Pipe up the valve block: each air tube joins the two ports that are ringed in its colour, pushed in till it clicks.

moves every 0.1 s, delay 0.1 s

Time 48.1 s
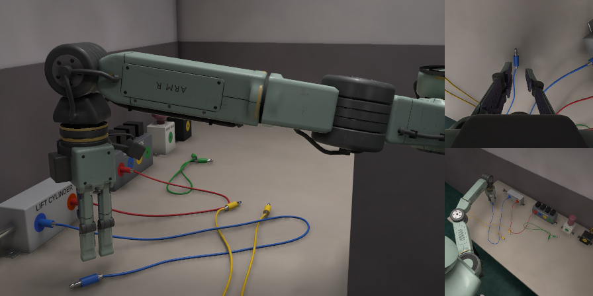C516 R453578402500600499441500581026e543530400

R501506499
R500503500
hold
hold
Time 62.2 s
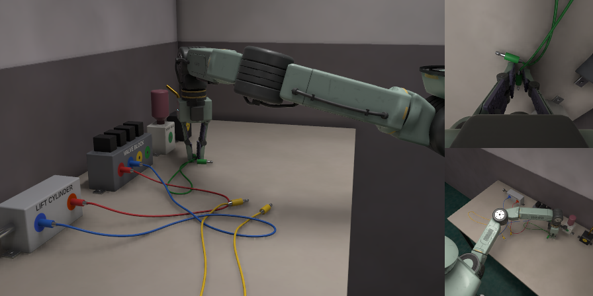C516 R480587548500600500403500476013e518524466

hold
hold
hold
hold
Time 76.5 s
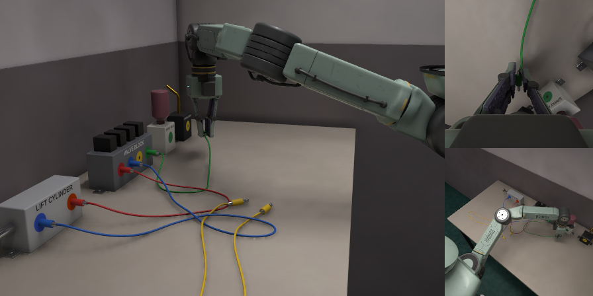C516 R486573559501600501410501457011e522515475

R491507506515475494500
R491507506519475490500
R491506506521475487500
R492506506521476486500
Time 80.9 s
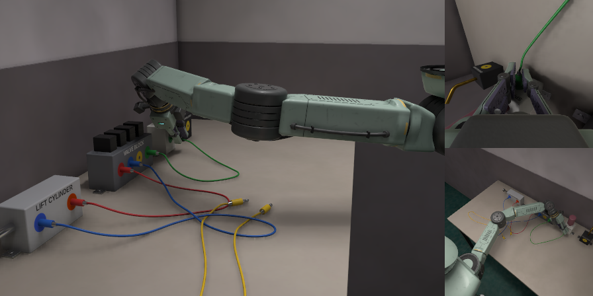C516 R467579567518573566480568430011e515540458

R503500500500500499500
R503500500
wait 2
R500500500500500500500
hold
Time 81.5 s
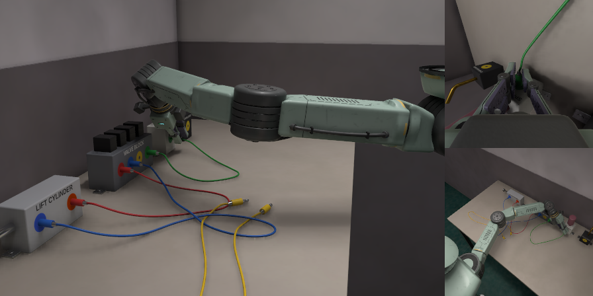C516 R467579567518573566480568430011e515540458

hold
hold
R501500500500500500514
hold
hold
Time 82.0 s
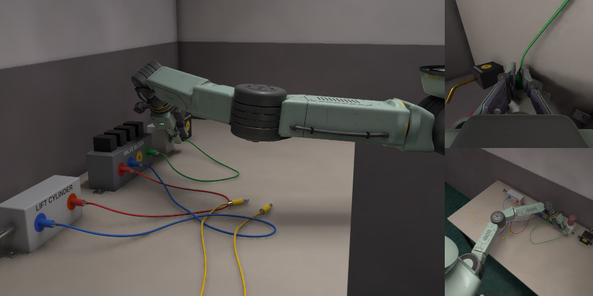C516 R468579567518573566480568430014e515540458

hold
hold
hold
R500498499
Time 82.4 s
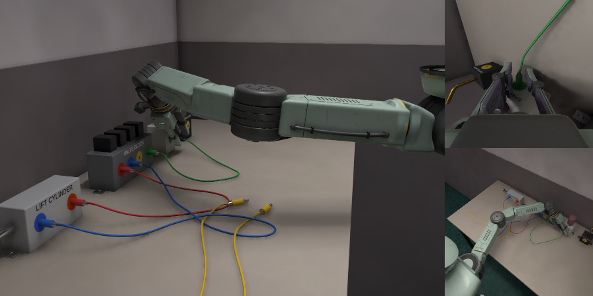C516 R468579567518573566480568430026e515540458

R502493496499501499500
R505487491499502500500
R509480484499505505500
R513478476499511510500
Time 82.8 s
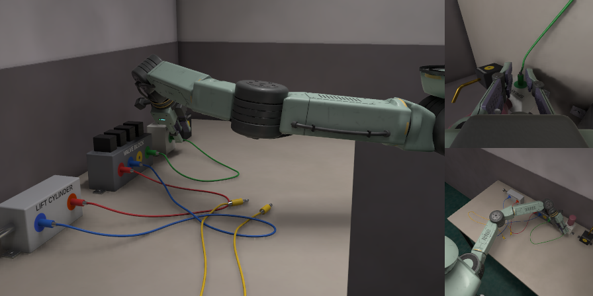C516 R470574563518574564476567430026e516536454

R516483467498518516500
R518492461496524520500
R518497457496527522500
R517500456496529521500
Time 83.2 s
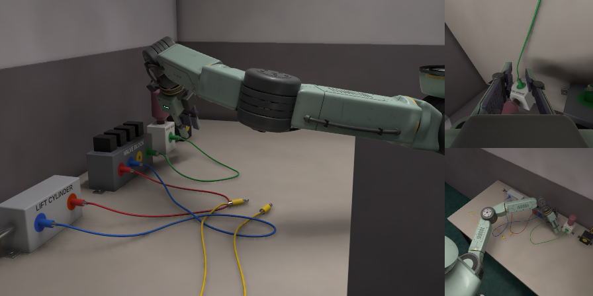C516 R478569547515582555437551442026e519531439

R515501456495529519500
R515501456494530519500
R515501456494530517500
R515501455494531516500
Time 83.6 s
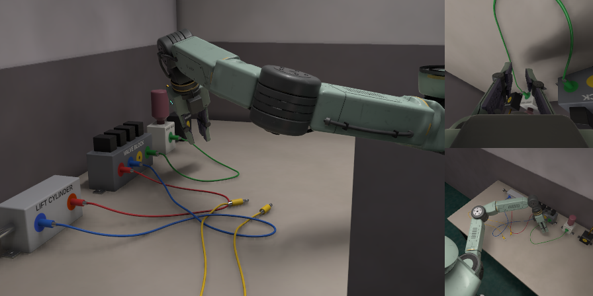C516 R485569528512590542407524474026e525529426

R514501454493532515500
R514500455493532514500
R514500456493532513500
R515501455492533512500
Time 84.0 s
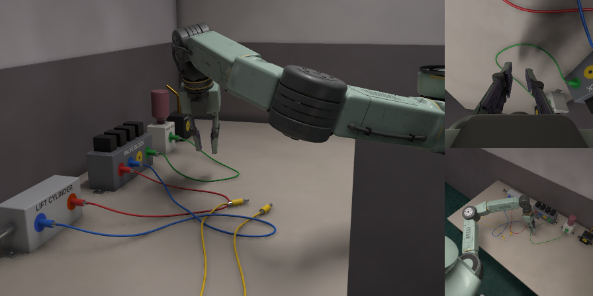C516 R491569508507596528402502520026e531528414

R514501456492533510500
R514501455491534509500
R514502456491534507500
R515506456491533506500
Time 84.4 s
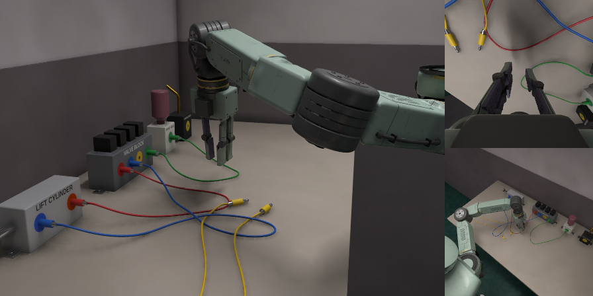C516 R497570488503599513425494565026e539529404

R514513459491532505500
R511517466492527504500e517505482
R508518477494518502500e516496486
R505516486497510500500e512491492
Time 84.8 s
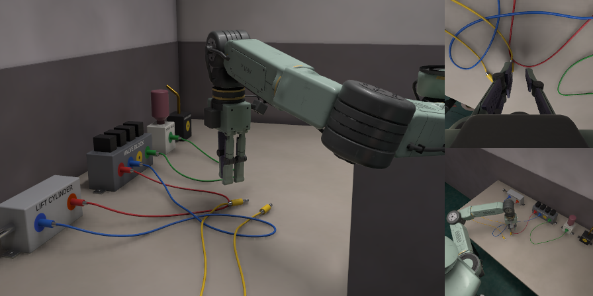C516 R503576474500600501456499590026e547530395

R502510494e506493497
R501505498e502498499
R500503500e499501501
Re499501501
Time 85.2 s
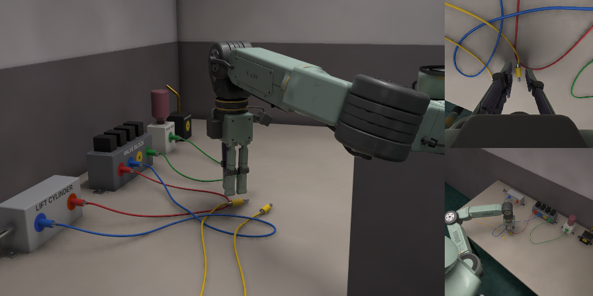C516 R503579472500600501459500591026e549529394

hold
hold
R500502500499498500494
R499504499499497501500
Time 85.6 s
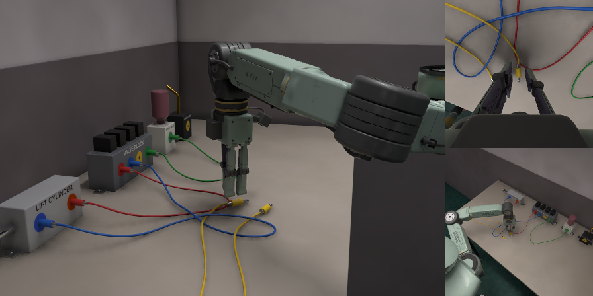C516 R503580472500600500458500591025e549529395

R499507498500496501500
R499509498500496500500
R499511499500497500500
R500511500500498500500
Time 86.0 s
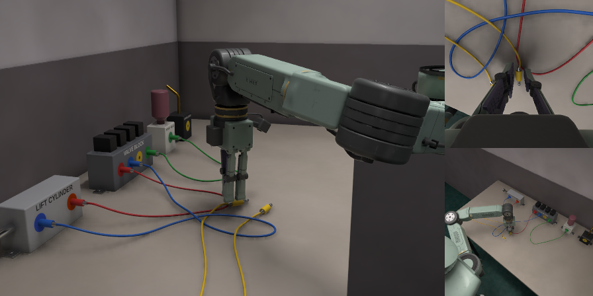C516 R503583471500600500453500588020e549530394

R500509500
R500505500
R500502500
hold
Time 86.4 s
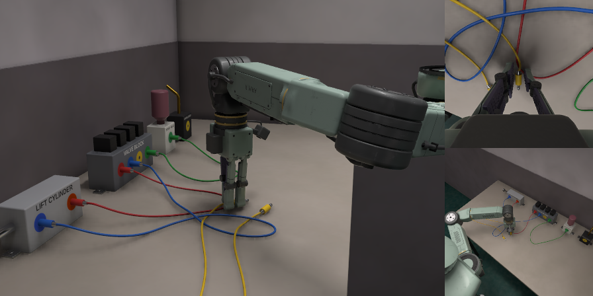C516 R503586471500600500452500588020e549531394

hold
R500500500500500500480
hold
hold
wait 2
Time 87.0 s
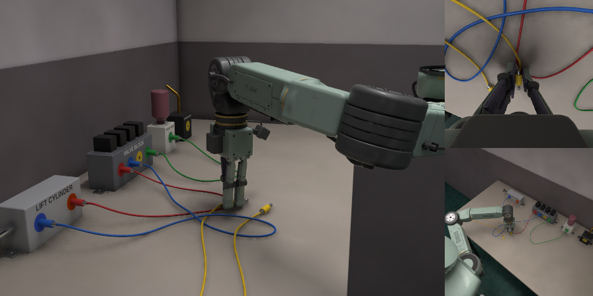C516 R503586471500600500452500588013e549531394

hold
hold
hold
hold
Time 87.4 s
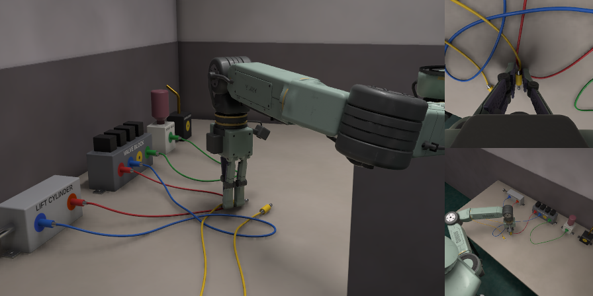C516 R503586471500600500452500588012e549531394

hold
R500493500
R499484501500498500500
R497473505500491500500
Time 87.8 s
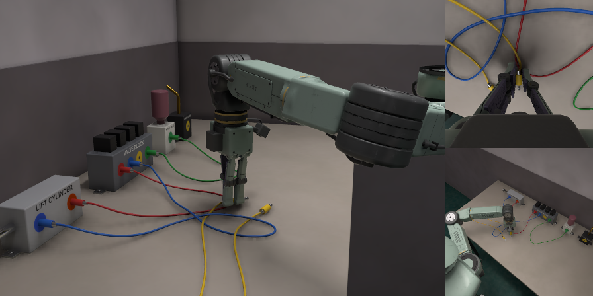C516 R503583471500600500451500587012e549529394

R495467511500484500500
R491469518500476500500
R488477522500470500500
R487487525500467500500
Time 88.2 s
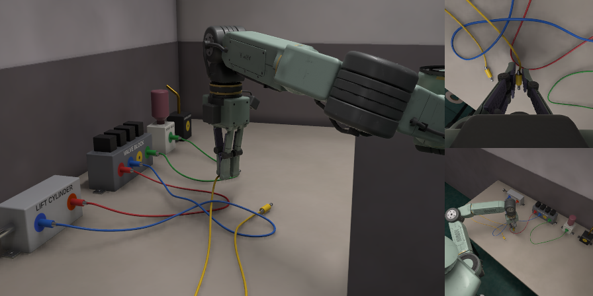C516 R499570478500600499425500566012e545520402

R486495526500466500500
R485499526500467500500
R484499526501467501500e483497523
R484500525500467501500e481505522
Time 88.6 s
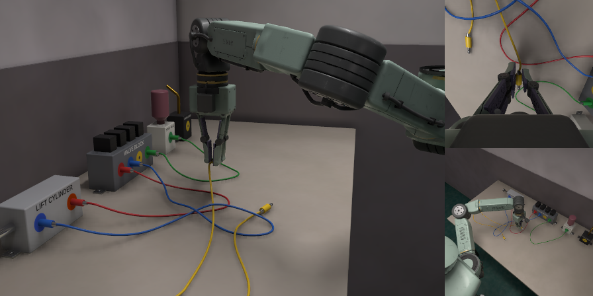C516 R492569490501600499402501520012e538515413

R484500524500466500500e484502523
R483501524500467501500
R482500523500467501500
R482499523500467501500e485506524
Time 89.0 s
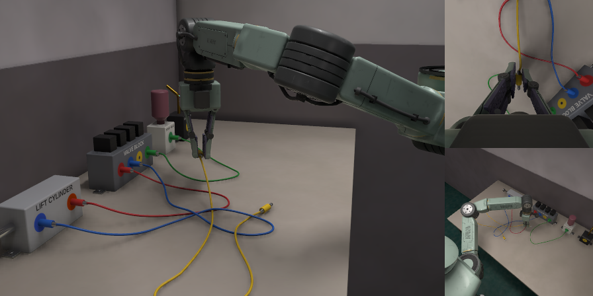C516 R485569500501600499405501469012e531514424

R481500523501467501500e485509523
R480502522500466500500e488503525
R479503521500466500500
R478509519500467501500
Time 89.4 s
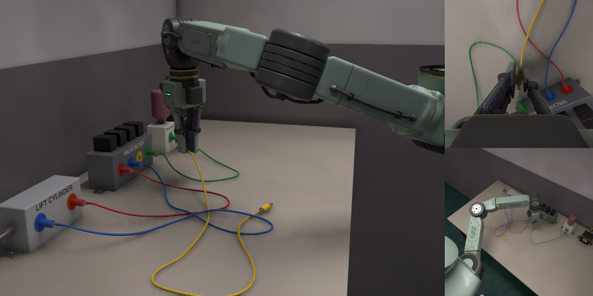C516 R476569510502600500432501427012e525516436

R477515517500468501500
R477517515500472501500
R478515513500477501500
R482510509500486501500
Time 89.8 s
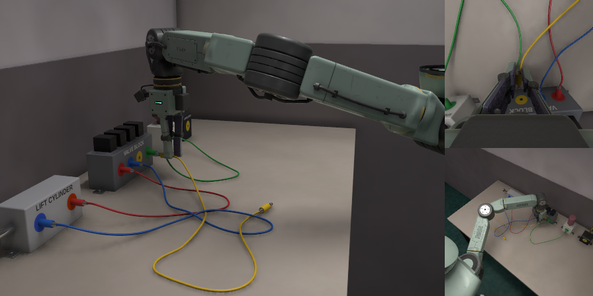C516 R466576517501600500469500405012e521519446

R486504506
R491501503
R495500501500500500500
R498500501
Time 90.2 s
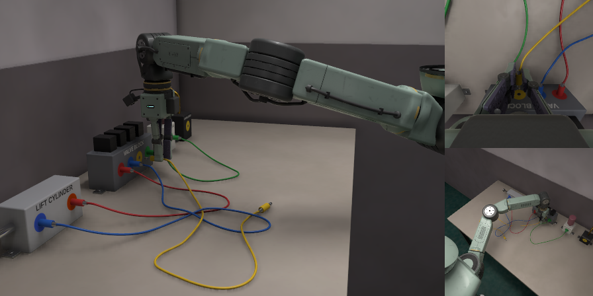C516 R461577518501600500473500404012e520521450

R499500501
hold
hold
hold
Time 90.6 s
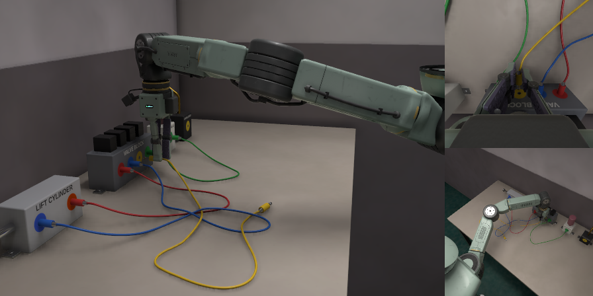C516 R461577519501600500473500404012e520521451

R498500500
R496500501501500501500
R495501501
R495501501
R495500501
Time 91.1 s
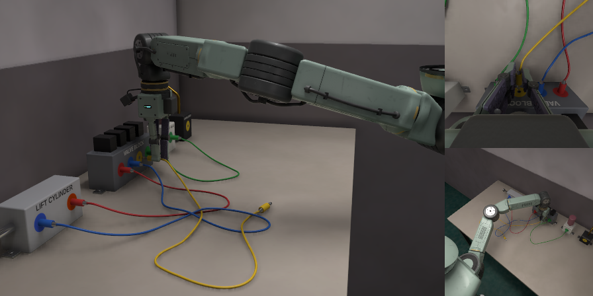C516 R459577519500600500473501404012e519521452

R495500501
R495500502
R495500502
R495500502
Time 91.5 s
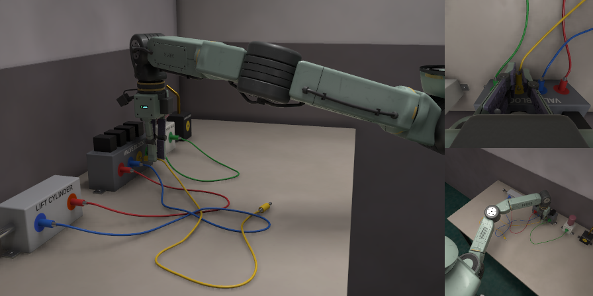C516 R457577520500600500473500404012e519522454

R494500502
R493500502
R493501502
R493501502501499502500
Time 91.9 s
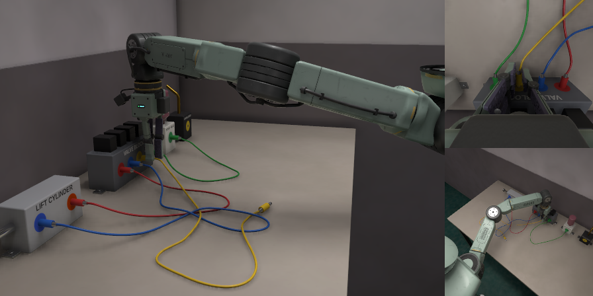C516 R456577520501600500473500404012e519523456

R491500502501499503500
R490500502501500504500
R489500502501500505500
R487500502
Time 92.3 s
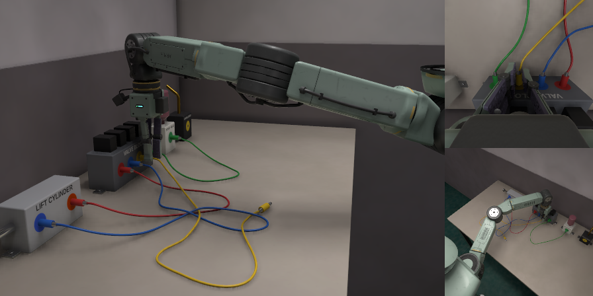C516 R455577520500600500473500404012e519523457

R488500502
hold
R489500502502499504500
hold
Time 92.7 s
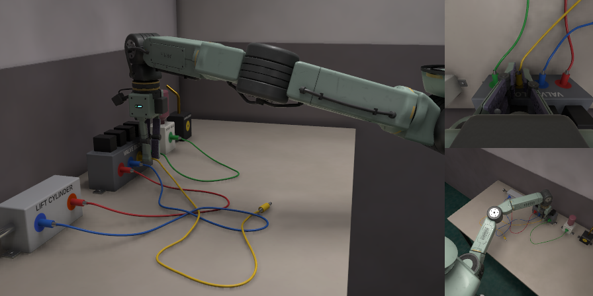C516 R454577520500600500473500404012e518523457

hold
R493500501501499502500
R496500500500500501500
R499500500500500500500
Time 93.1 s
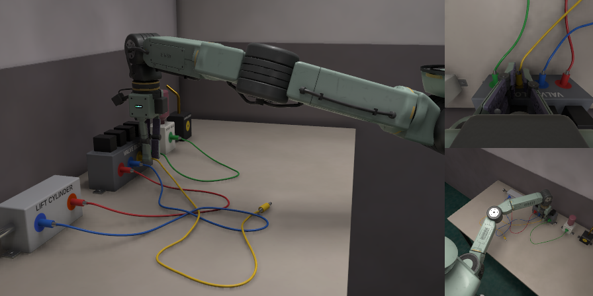C516 R454577520500600500473500404012e518523457

R501500500500500499500
R502500499
hold
hold
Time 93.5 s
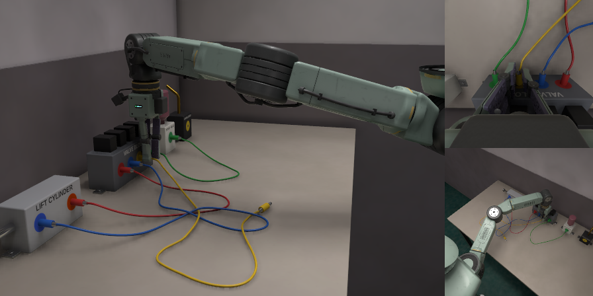C516 R454577520500600501473500404012e518522456

R500500500500500500500
hold
hold
hold
R500500500
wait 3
R500500500500500500514
hold
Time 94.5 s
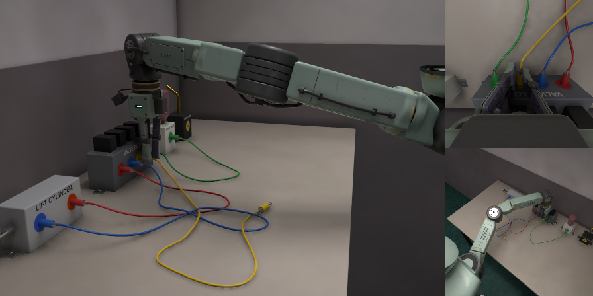C516 R454577520500600501473500404012e518523456

hold
hold
hold
R501496500
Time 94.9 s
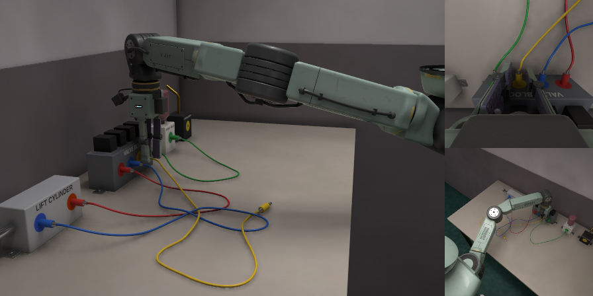C516 R454577520500600501473500404026e518523456

R502491499500500499500
R508486495500503499500
R516483490500508499500
R525485482500516499500
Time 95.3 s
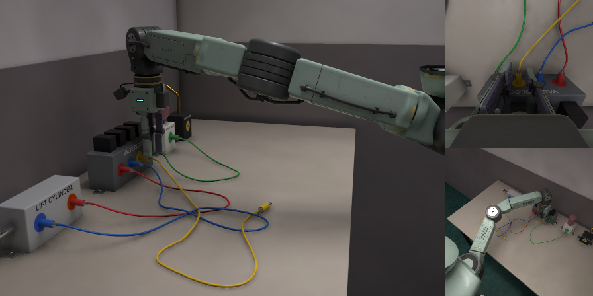C516 R458572518501600501468501405026e520519453

R532491474500525500500
R535496468500531500500
R536499466500533499500
R536500466500533499500
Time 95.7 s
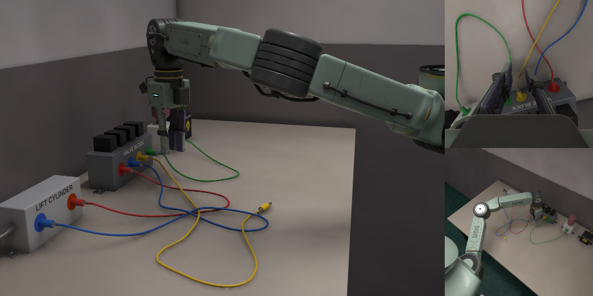C516 R473569505500600500431500428026e526516432

R537500465500533499500
R536500465500533499500
R536501465500533499500
R537501464500534499500
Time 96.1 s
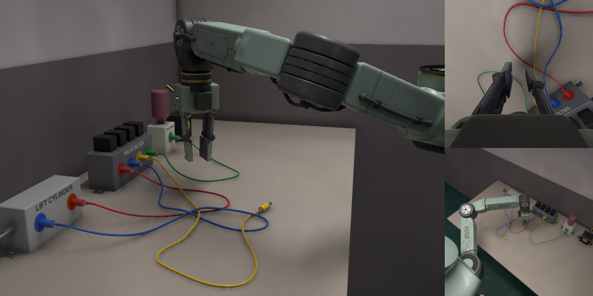C516 R489569490500600501404500470026e536518413

R536500465500533499500
R536502465499533499500
R536504465499534499500
R535508466500533499500
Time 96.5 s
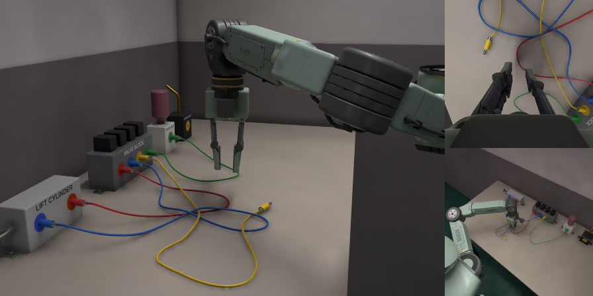C516 R505570475499600500402499520026e548523397

R532514468500531499500e534509472
R524518476500524499500e529505479
R518518484500515499500
R510515491500507499500
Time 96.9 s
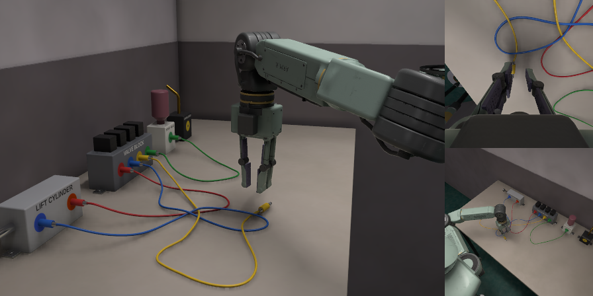C516 R517577464500600500416499554026e561528386

R503509497
R500504500
R500502500
hold
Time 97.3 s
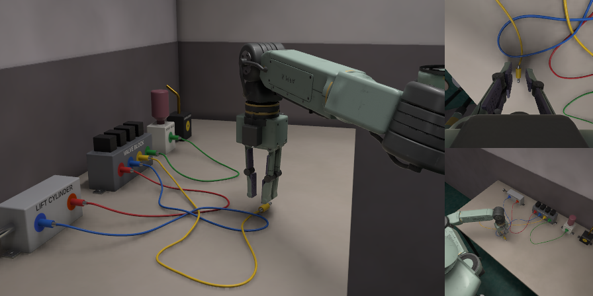C516 R517579463500600500417500555026e562530385

hold
hold
R500505500499501500500
R500510500
R501514500
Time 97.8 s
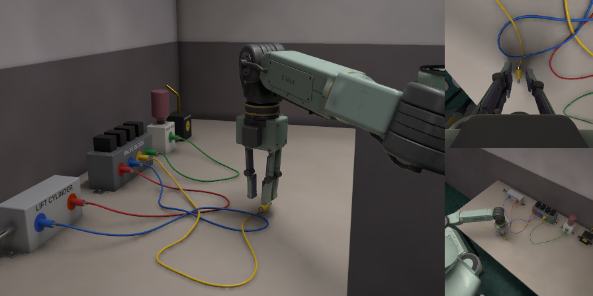C516 R517581463500600499417501556026e561531385

R501515500
R500511499
R500506500
R500503500
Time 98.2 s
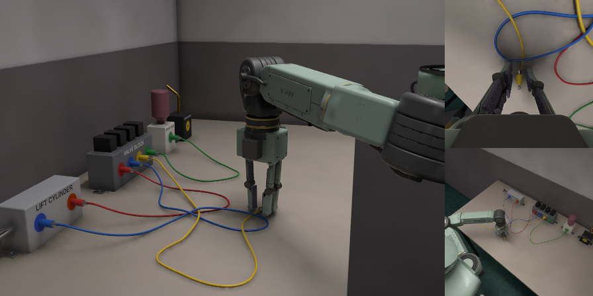C516 R518586463500600499417501556026e561533385

hold
hold
R500500500500500500474
hold
